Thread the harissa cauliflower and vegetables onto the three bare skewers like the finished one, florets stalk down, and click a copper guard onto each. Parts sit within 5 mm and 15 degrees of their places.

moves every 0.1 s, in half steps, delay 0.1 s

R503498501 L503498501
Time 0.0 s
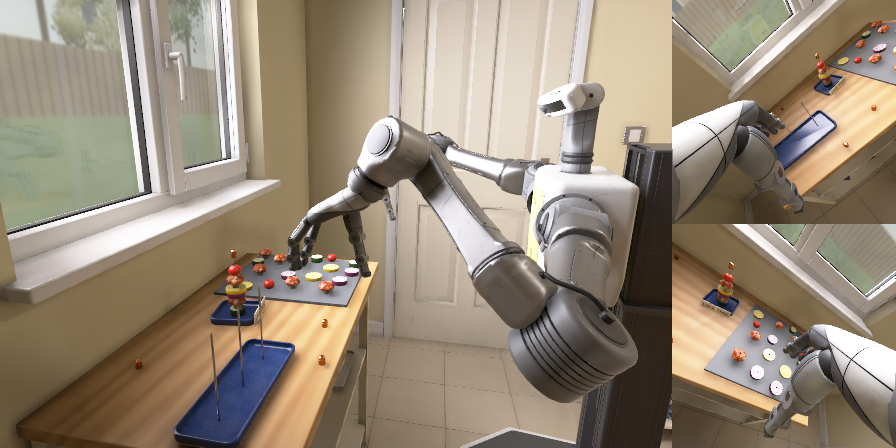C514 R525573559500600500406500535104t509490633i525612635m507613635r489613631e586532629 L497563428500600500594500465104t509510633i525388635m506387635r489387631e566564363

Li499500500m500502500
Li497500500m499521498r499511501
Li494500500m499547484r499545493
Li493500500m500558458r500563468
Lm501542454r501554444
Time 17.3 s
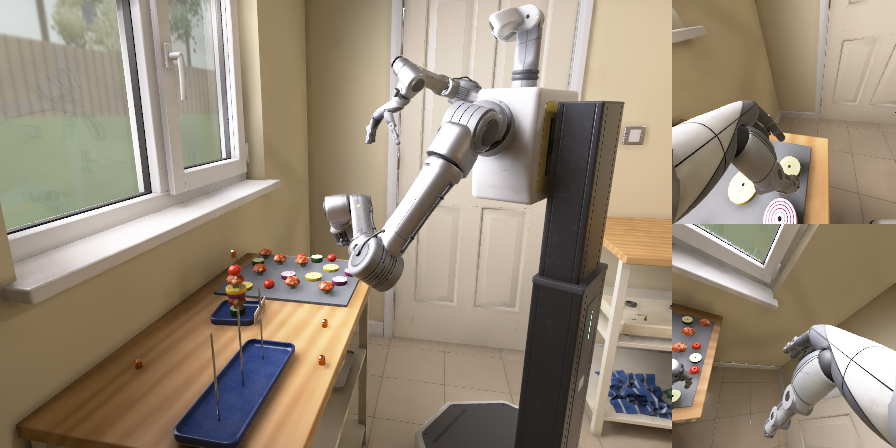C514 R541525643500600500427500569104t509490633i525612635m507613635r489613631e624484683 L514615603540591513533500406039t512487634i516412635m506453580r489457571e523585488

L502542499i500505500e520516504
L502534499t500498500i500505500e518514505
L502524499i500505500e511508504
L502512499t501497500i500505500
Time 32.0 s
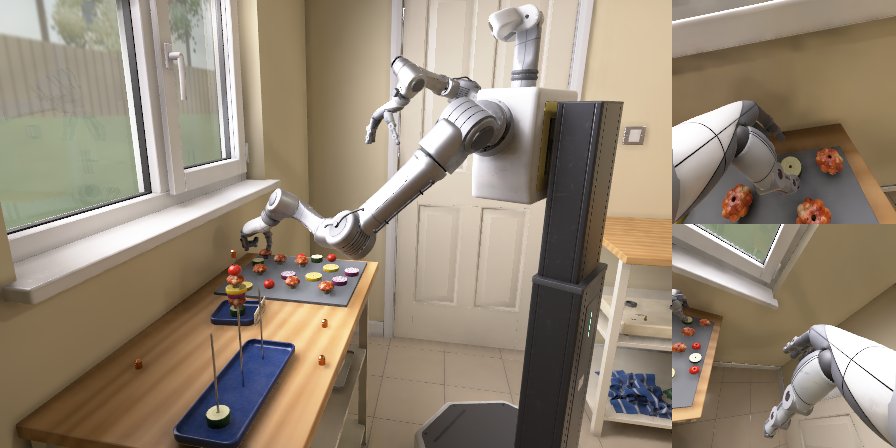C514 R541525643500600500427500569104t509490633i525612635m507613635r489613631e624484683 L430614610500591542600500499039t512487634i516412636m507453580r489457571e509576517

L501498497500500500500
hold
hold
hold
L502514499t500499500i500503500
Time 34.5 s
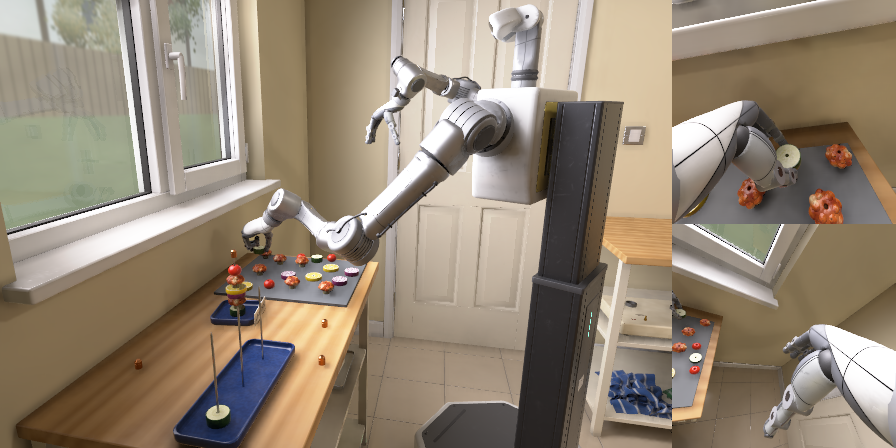C514 R541525643500600500427500569104t509490633i525612635m507613635r489613631e624484683 L432611601498591542600501503021t514478634i517429635m507453574r489456565e511578511

L536458394499488498500t501488498m500500497r500499497e517506411
L536462394499488498500t501488498m500500497e523506415
L536462394500488500500t501488498m500500497r500499498e525504414
L538462395500488500500t501488498m500499498r500499499e526500416
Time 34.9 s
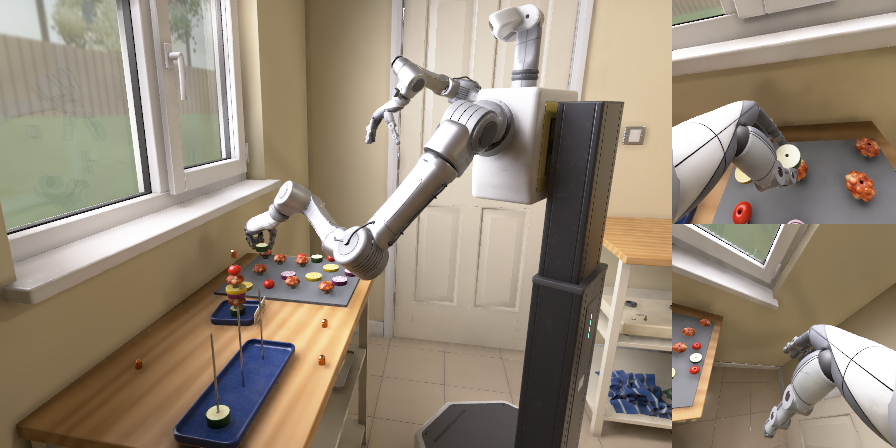C514 R541525643500600500427500569104t509490633i525612635m507613635r489613631e624484683 L439602580495590542599500512021t514478634i517429635m507452570r489455561e514580492

L538462393499488498500t501488498m500499498r500499499
L536462394499488498500t501488498
L535462392499488498500t501488498
L535464392500488500500t501488498
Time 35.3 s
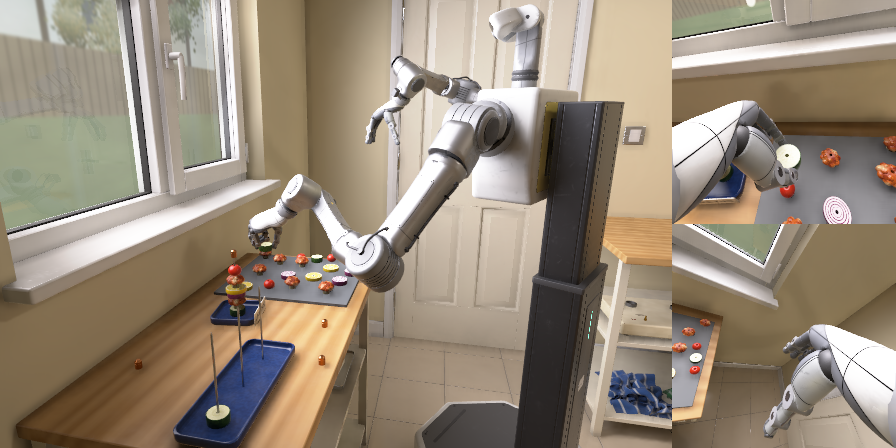C514 R541525643500600500427500569104t509490633i525612635m507613635r489613631e624484683 L445595559491590542598500520021t514478634i517429635m507451568r489454560e521579474

L534466390498486501500t501488498e539482421
L534468390497486499500t501488498e542478422
L531470389499486498500t501488498e545476425
L529472388500488500500t501488498
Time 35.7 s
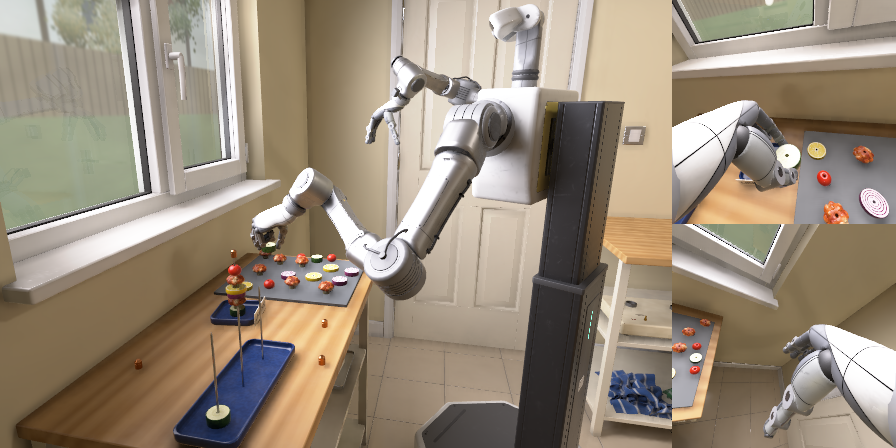C514 R541525643500600500427500569104t509490633i525612635m507613635r489613631e624484683 L451588536487591541596500529021t514478634i517429635m507451567r489454560e529576457

L528474387500488500500t501488498
L526476387497486499500t501488498
L526478387497486499500t501488498
L524480386500486500500t501488498e565472440
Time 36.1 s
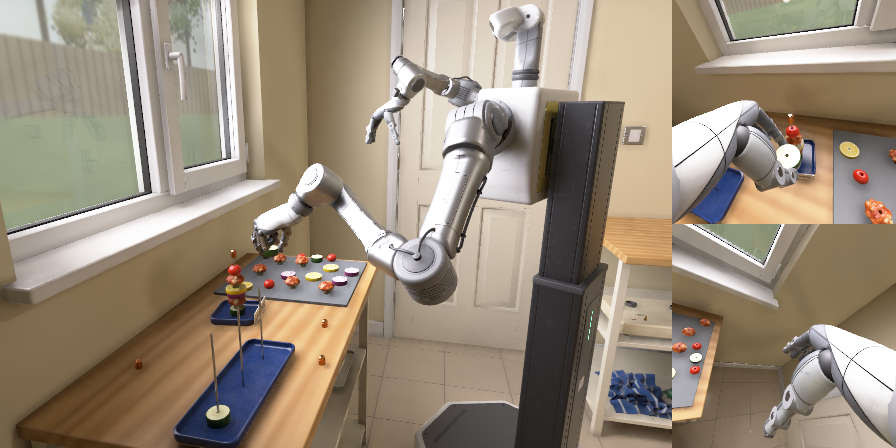C514 R541525643500600500427500569104t509490633i525612635m507613635r489613631e624484683 L456584513484591539593500538021t514478634i517429635m507451567r489454560e542572443

L521484385500486500500t501488498
L518484384498486501500t501488498
L519486386498488501500t501488498
L518490384500486500500t501488498
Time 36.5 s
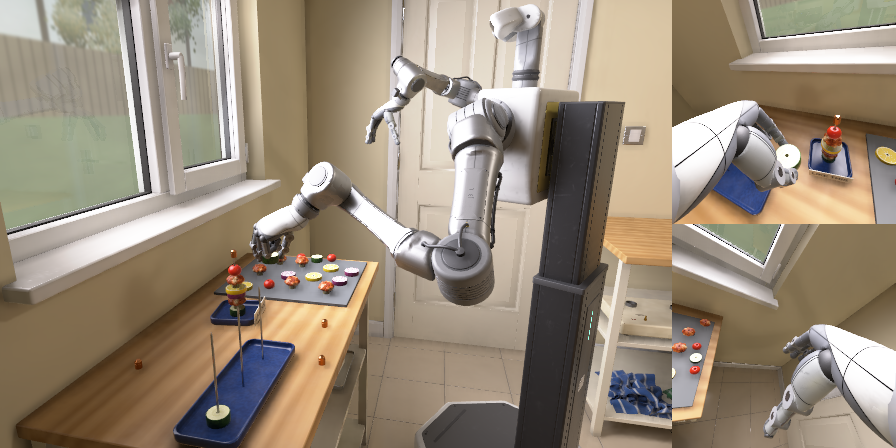C514 R541525643500600500427500569104t509490633i525612635m507613635r489613631e624484683 L459581490480590538589500546021t514478634i517429635m507451567r489454560e556567431

L516492385500486500500t501488498
L512494385498486501500t501488498e558472472
L510496386498486501500t501488498
L509496384498486501500t501488498
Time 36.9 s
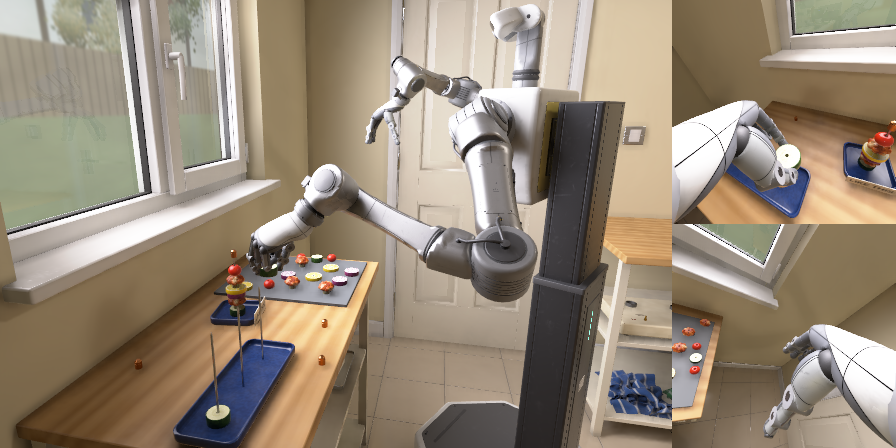C514 R541525643500600500427500569104t509490633i525612635m507613635r489613631e624484683 L461580466477591536584500554021t514478634i517429635m507451567r489454560e570562424

L510498386500488500500t501488498
L509500393500488500500t501488498
L508500406498488501500t501488498
L506498431498492501500t501488498
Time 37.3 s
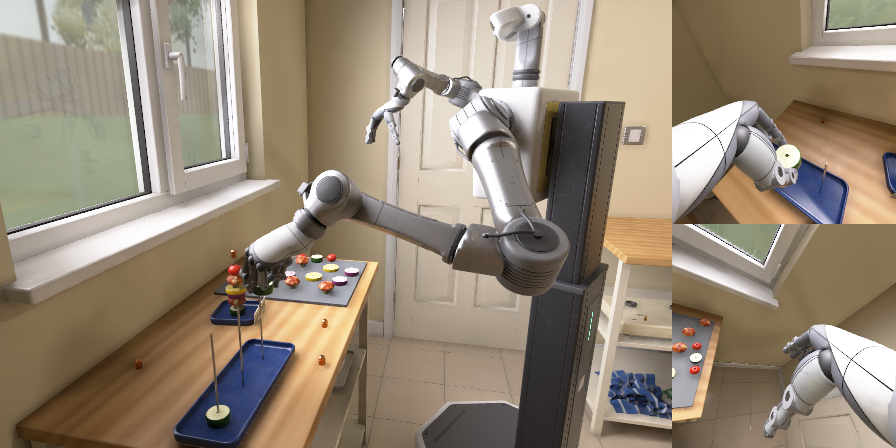C514 R541525643500600500427500569104t509490633i525612635m507613635r489613631e624484683 L462580443474590534579499561021t514478634i517429635m507451567r489454560e579557421

L506498456498494501500t501488498
L504498479t501488498
Lt501488498
Lt501488498
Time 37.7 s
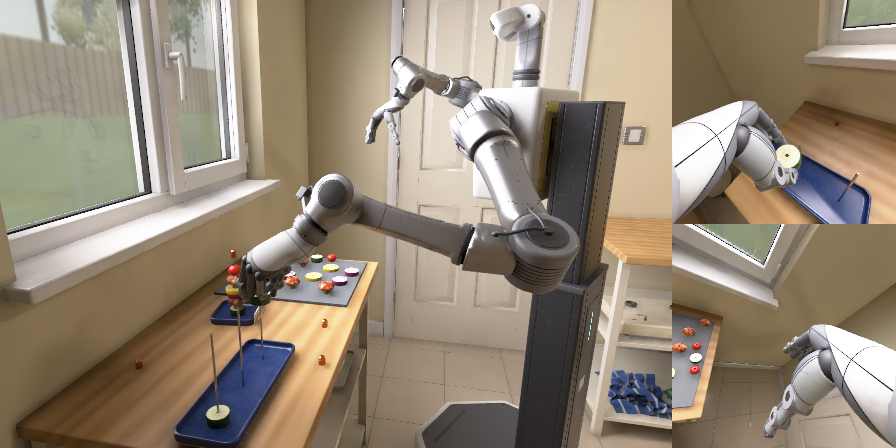C514 R541525643500600500427500569104t509490633i525612635m507613635r489613631e624484683 L463580435473591533577500563021t514478634i517429635m507451567r489454560e582556420

Lt501488498
Lt501488498i501510498
Lt501488498
Lt501488498
Lt500488498i501511497
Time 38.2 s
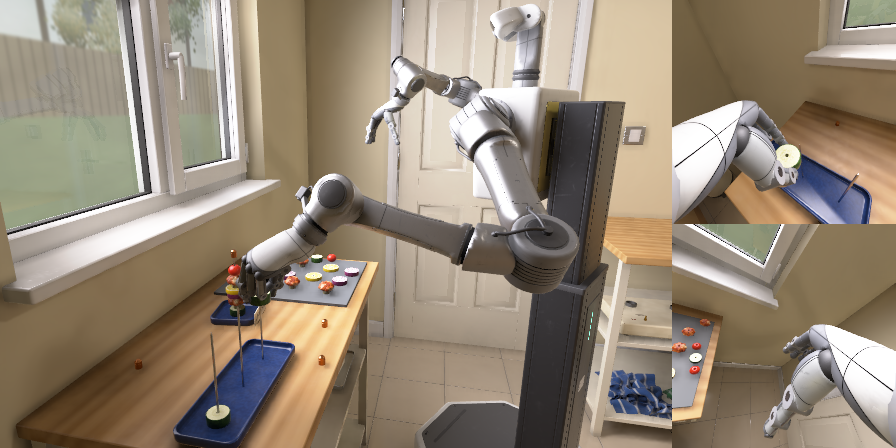C514 R541525643500600500427500569104t509490633i525612635m507613635r489613631e624484683 L463580435473591532577500564021t514477634i517428636m507451567r489454560e582556420

Lt500488498
L494498501t500488498
L484498503t501488498
L469498505t501488498
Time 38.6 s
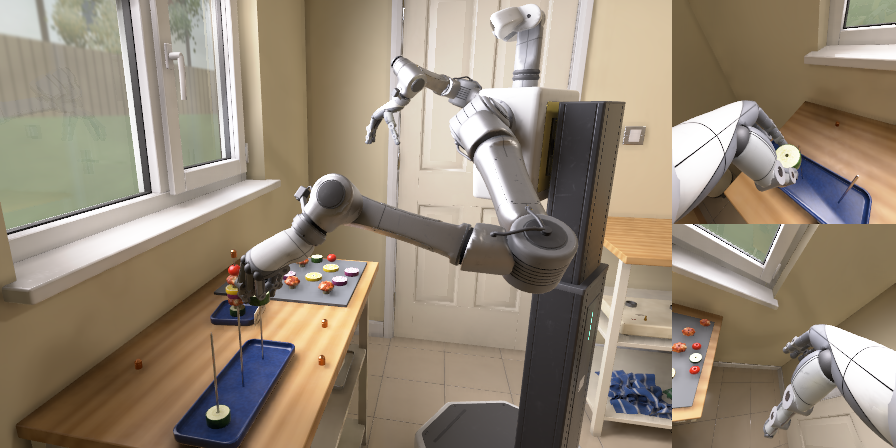C514 R541525643500600500427500569104t509490633i525612635m507613635r489613631e624484683 L461580435473591533577500564021t514477634i516429635m507452567r489454560e581556420

L460500505t500488498
L460502505t500488498
L469502503t500488498
L483504501t500488498
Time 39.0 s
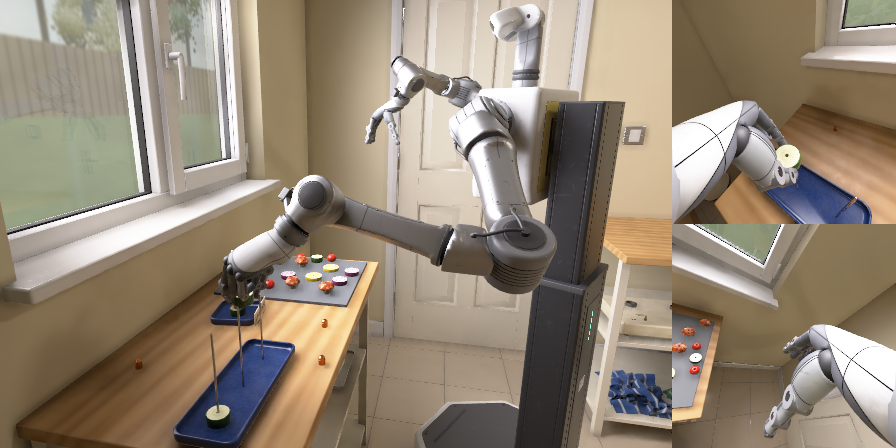C514 R540525643500600500427500569104t509490633i525612635m507613635r489613631e624484683 L454581436473591533577500564021t514477634i516429635m507452567r489454560e574556420

L496508502t500488498
L503512501t500488498e500502500
L503518501t500488497e501506502
L504536498t500488497
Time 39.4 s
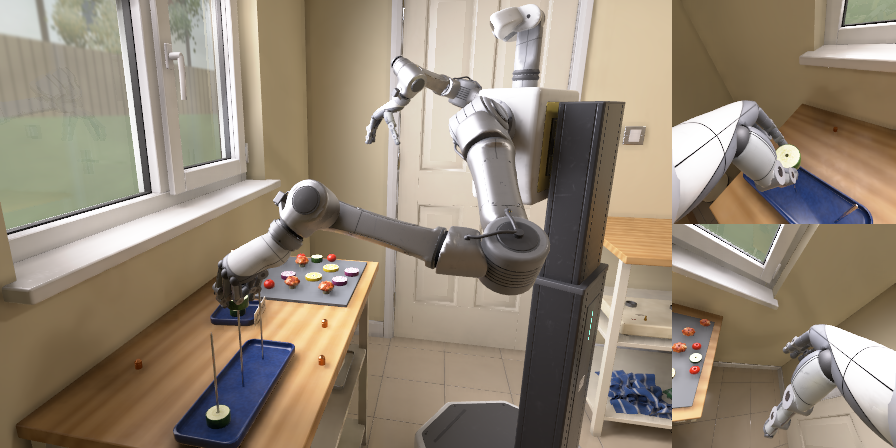C514 R541525643500600500427500569104t509490633i525612635m507613635r489613631e624484683 L452583437473591532577500564021t514477634i516429635m507452567r489454560e572557421

L502554499t500488498
L503578501t500488498
L503592501t500488498
L504608500t500488498
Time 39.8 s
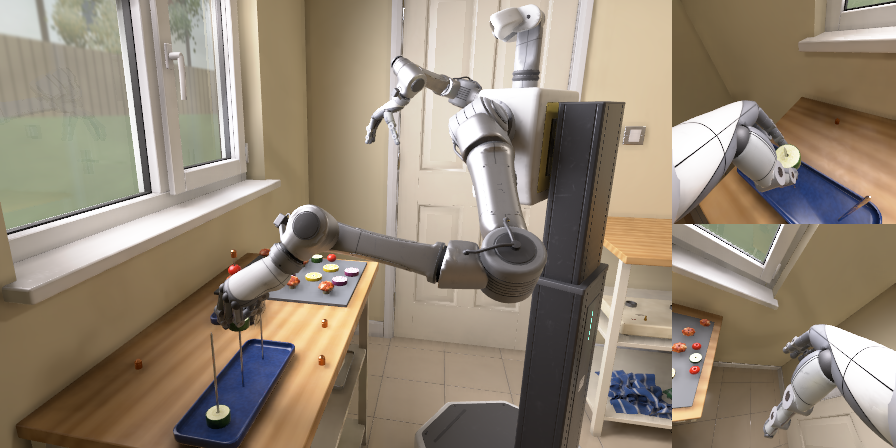C514 R540525643500600500428500569104t509490633i525612635m507613635r489613631e624484683 L452596437473591533577500564021t514477634i516429635m507452567r489454560e573562424

L504608500t499488498
L503598501t499488498
L503580501t499488498
L502558499t499488498e498520521
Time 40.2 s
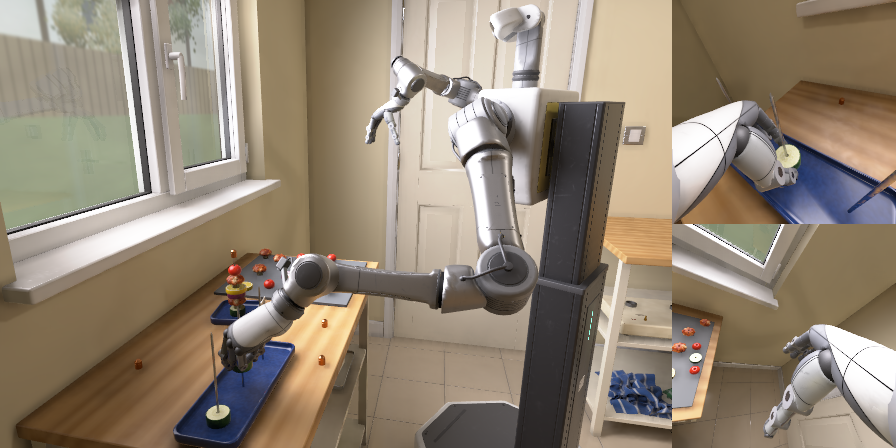C514 R540525643500600500427500569104t509490633i525612635m507613635r489613631e624484683 L452617437473591533577500563021t514477634i516429635m507452567r489454560e574573432

L504542500t499488498
L504522498t499488498i502511497
L502512499t499488498
Lt499488498
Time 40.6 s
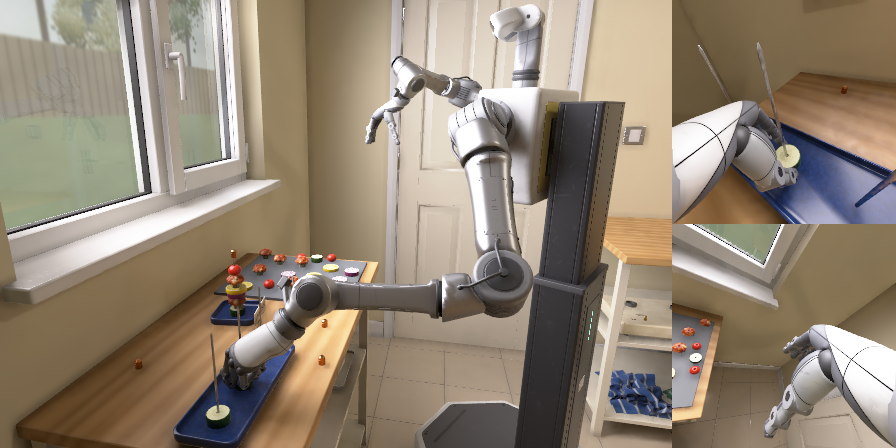C514 R541525643500600500427500569104t509490633i525612635m507613635r489613631e624484683 L452625437473591533577500563021t514478634i516429635m507452567r489454560e575576435

Lt499488498
L503496501t499488498
Lt499488498
Lt499491498i501508498
L502498499t500497500i501503500
L502500499t500501500i500499500
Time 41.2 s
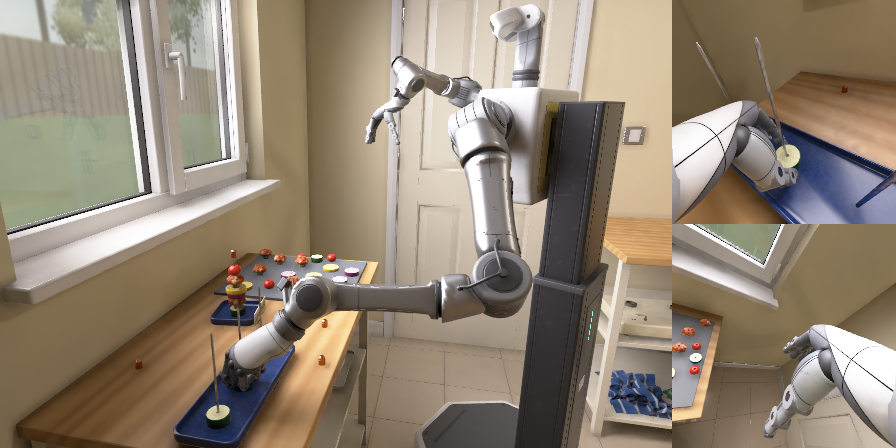C514 R541525643500600500427500569104t509490633i525612635m507613635r489613631e624484683 L452626437473591532577500564022t514478634i517429635m507452567r489454560e574576436

L503498501
L503492501t500501500i500499500
L504480500
L502464499t500503500i500497500
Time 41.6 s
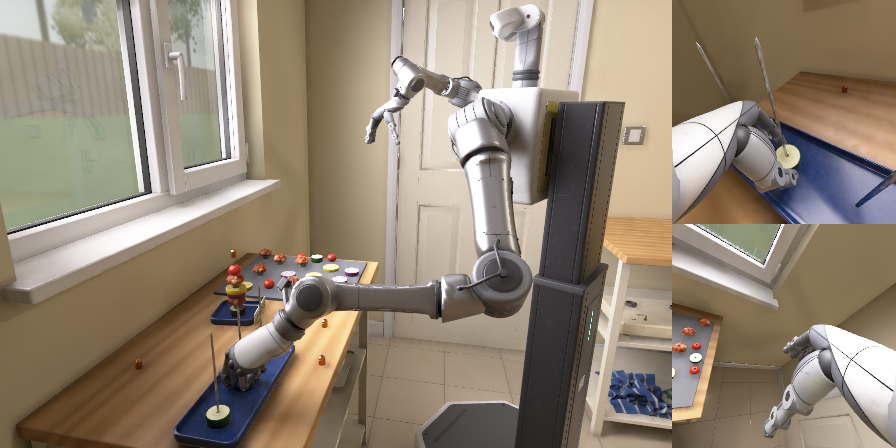C514 R540525643500600500427500569104t509490633i525612635m507613635r489613631e624484683 L452625437473591532577500564025t514480634i517427636m507452567r489454560e574576436

L502438499t499506500i500492500m500501504r500501503
L502412499t499508500i500488500m500501506r500502506
L504394500t499508500i500488500m500500506r500502508
L504384500t500504500m500500507r500502507
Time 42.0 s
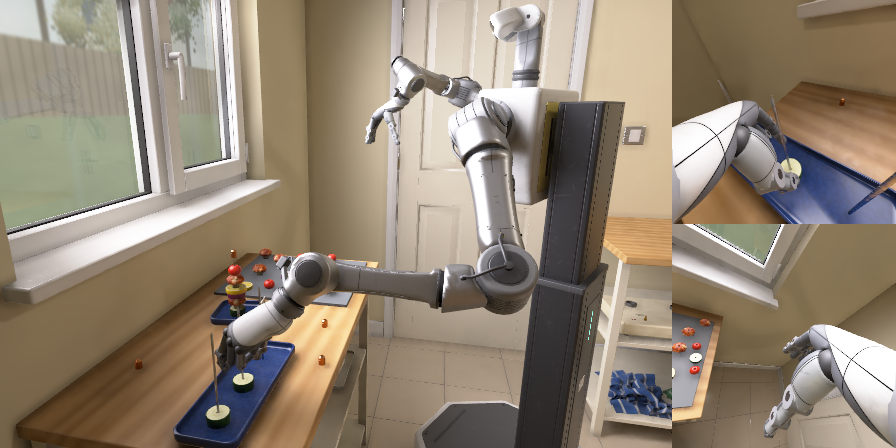C514 R540525643500600500427500569104t509490633i525612635m507613635r489613631e624484683 L452612437473591532577500564035t513486634i517417636m507453572r489455564e575572432

L503380501t500501500m500500506r500501505e487440456
L502382504502502499500t500498500m500501505
L504396529502508499500
L510416557500516500500m500500502r500500501
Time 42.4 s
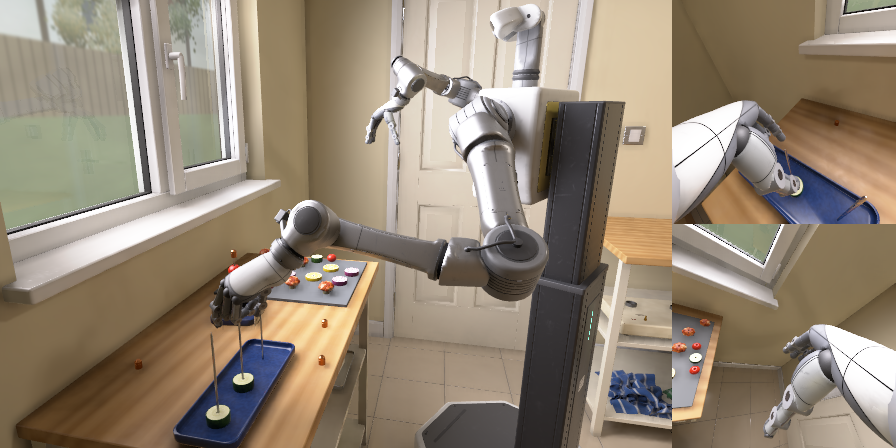C514 R541525643500600500427500569104t509490633i525612635m507613635r489613631e624484683 L452588437473591533577500563039t512488634i517412636m507453579r489457571e573561423

L514446579500526500500
L516472594500532500500
L515494603500536500500
L515506607500538500500e481494497
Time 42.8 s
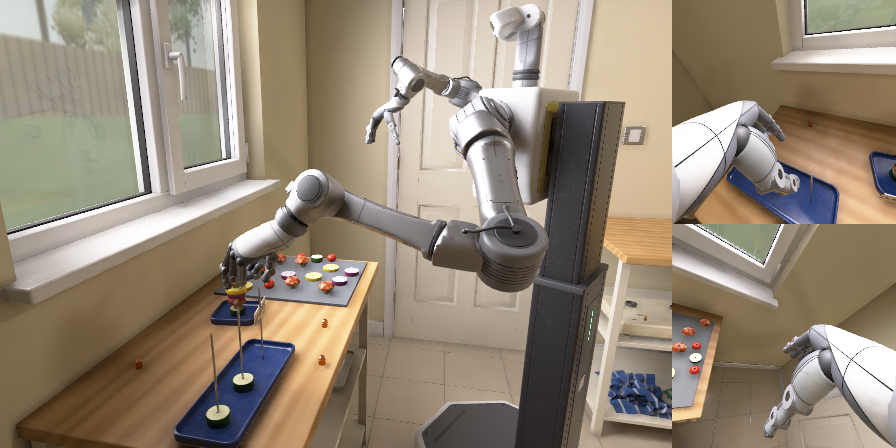C514 R541525643500600500428500569104t509490633i525612635m507613635r489613631e624484683 L455579454480591536588500548039t512487634i517412636m507453580r489457571e571555420

L516514609502536499500e477498502
L518516613502532499500e473506508
L519518616503530501500
L519518616503526501500
